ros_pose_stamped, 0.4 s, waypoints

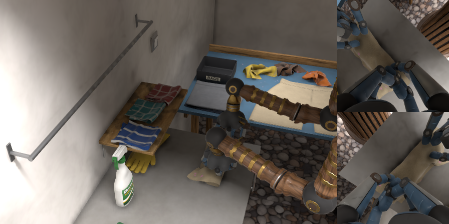R 489 -239 958, -5 27 -96, 100 0 -5, 30, tips 0 -5 175, -25 0 113, 0 44 178, 16 0 147. L 489 -93 956, -5 -41 -91, -100 0 5, 30, tips 0 4 174, -25 0 113, 0 -46 178, 16 0 147. Base. Camera 279 1205 2206, 27 -76 -59, -95 -32 -1
right_pose: {position: {x: 0.4895, y: -0.2387, z: 0.9582}, orientation: {x: -0.704, y: -0.696, z: -0.081, w: 0.115}}
right_gripper: {position: 0.0297}
right_thumb: {thumb_x: 0.0000, thumb_y: -0.0050, thumb_z: 0.1752}
right_index: {index_x: -0.0251, index_y: 0.0000, index_z: 0.1126}
right_middle: {middle_x: 0.0004, middle_y: 0.0444, middle_z: 0.1783}
right_ring: {ring_x: 0.0163, ring_y: -0.0003, ring_z: 0.1470}
left_pose: {position: {x: 0.4887, y: -0.0929, z: 0.9561}, orientation: {x: 0.694, y: -0.689, z: 0.127, w: 0.165}}
left_gripper: {position: 0.0303}
left_thumb: {thumb_x: 0.0000, thumb_y: 0.0037, thumb_z: 0.1737}
left_index: {index_x: -0.0253, index_y: -0.0001, index_z: 0.1127}
left_middle: {middle_x: 0.0002, middle_y: -0.0463, middle_z: 0.1784}
left_ring: {ring_x: 0.0163, ring_y: -0.0001, ring_z: 0.1472}
base: {forward: 0.0000, left: 0.0000, turn_left: 0.000}

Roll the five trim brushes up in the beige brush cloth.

right_pose: {position: {x: 0.4827, y: -0.2387, z: 0.9572}, orientation: {x: -0.704, y: -0.696, z: -0.080, w: 0.116}}
right_gripper: {position: 0.0303}
right_thumb: {thumb_x: 0.0000, thumb_y: -0.0054, thumb_z: 0.1759}
right_index: {index_x: -0.0259, index_y: 0.0000, index_z: 0.1139}
right_middle: {middle_x: 0.0001, middle_y: 0.0449, middle_z: 0.1787}
right_ring: {ring_x: 0.0202, ring_y: -0.0003, ring_z: 0.1425}
left_pose: {position: {x: 0.4792, y: -0.0934, z: 0.9550}, orientation: {x: 0.694, y: -0.689, z: 0.127, w: 0.167}}
left_gripper: {position: 0.0245}
left_thumb: {thumb_x: 0.0000, thumb_y: 0.0040, thumb_z: 0.1738}
left_index: {index_x: -0.0261, index_y: 0.0000, index_z: 0.1134}
left_middle: {middle_x: -0.0001, middle_y: -0.0414, middle_z: 0.1793}
left_ring: {ring_x: 0.0200, ring_y: 0.0000, ring_z: 0.1430}
